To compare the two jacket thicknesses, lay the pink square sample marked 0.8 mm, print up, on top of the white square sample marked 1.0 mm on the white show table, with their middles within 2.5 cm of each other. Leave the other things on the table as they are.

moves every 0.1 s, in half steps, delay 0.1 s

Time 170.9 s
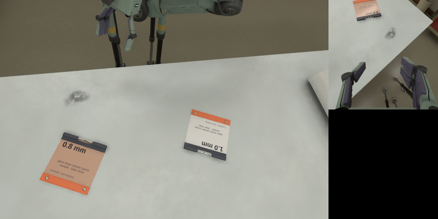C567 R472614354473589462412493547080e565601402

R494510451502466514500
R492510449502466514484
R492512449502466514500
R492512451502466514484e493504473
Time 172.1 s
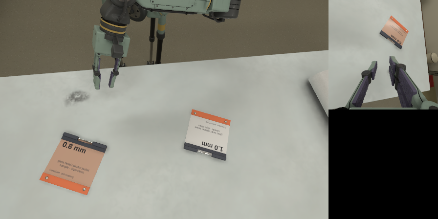C567 R466622321477583449412460474031e558600387

R492516451500470518500
R492516453500468518500
R492516453500468518500
R492518451502470520500
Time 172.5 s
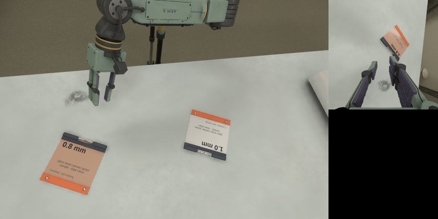C567 R465626310479580445428449454030e556600382

R494518453502470520500
R494518453500470520500
R491520455500470520500
R492520453500470520500
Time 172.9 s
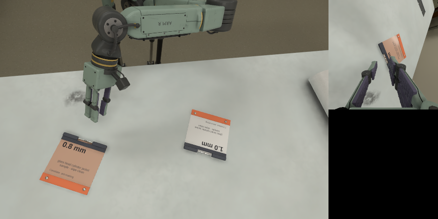C567 R463631299480578441449440438030e553601378

R493522455500472520500
R493522455499472522500
R495520461500474520500
R495518471500480514500
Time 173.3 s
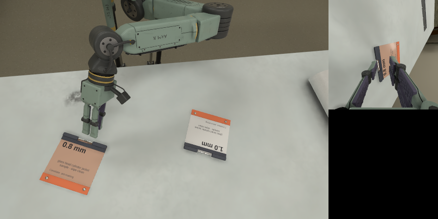C567 R461635289481575437473434429030e550604373

R498510484499488508500
R499504494
hold
hold
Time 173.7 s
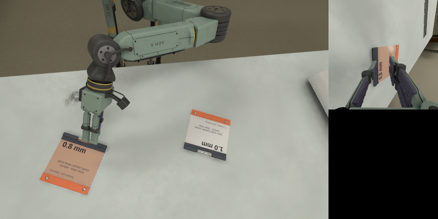C567 R461637287482575436480433428030e549604372

R500500500502500500500
R501506494513500495500
R501512490523500493500
R499518488529500491500
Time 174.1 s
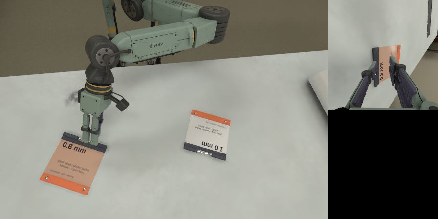C567 R461638286484580443478441423031e546603369

R499520490531500490500
R499520490531500490500
R501520490531500490500
R501520492531500490500
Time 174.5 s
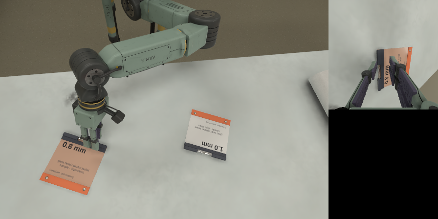C567 R461643284491593464474463411030e537602361

R499520494531500490500
R497518496529500491500
R498518496525500493500
R500520498515500494500
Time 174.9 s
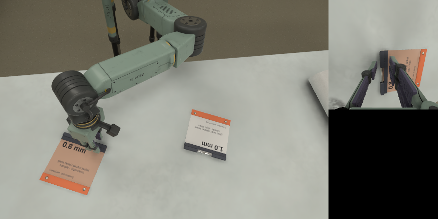C567 R461647283497599486472486405031e526603353

R500520498504500497490
R502516500
R500510500
hold
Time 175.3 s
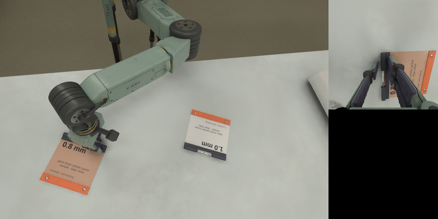C567 R461650282498599488472488405020e525604352

R500504500
R500504500500500500480
hold
R500504500500500500500
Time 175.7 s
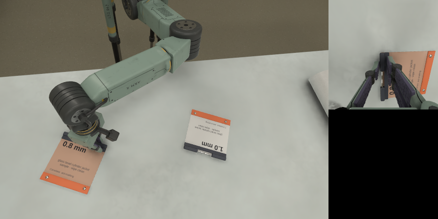C567 R461650283498599488472488405014e525604352

hold
hold
hold
hold
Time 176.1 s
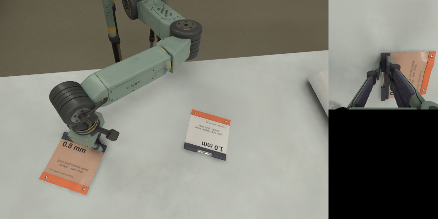C567 R461650283498599488472488405013e525604353

hold
R500486500496500502500
R502464500492500503500
R507438505481500506500e529484524
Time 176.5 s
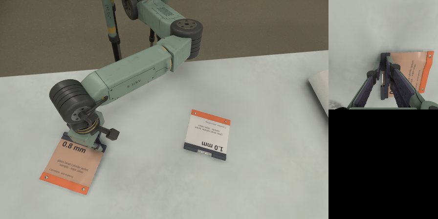C567 R461647283497599485472485405013e526603354

R515422508471498509500e547498530
R525420509469496510500e556498539
R535424508469496510500e559490549
R547432512469494508500e560486557
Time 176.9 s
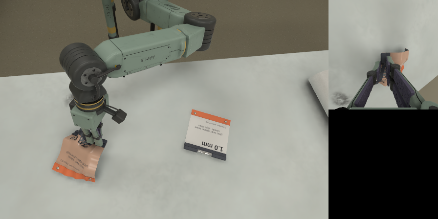C567 R466629284491592462476461411013e538601362

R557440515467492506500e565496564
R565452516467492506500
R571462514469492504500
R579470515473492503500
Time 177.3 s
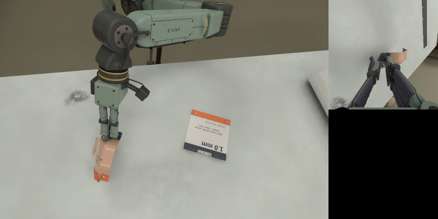C567 R481618288490579440484439423013e553601378

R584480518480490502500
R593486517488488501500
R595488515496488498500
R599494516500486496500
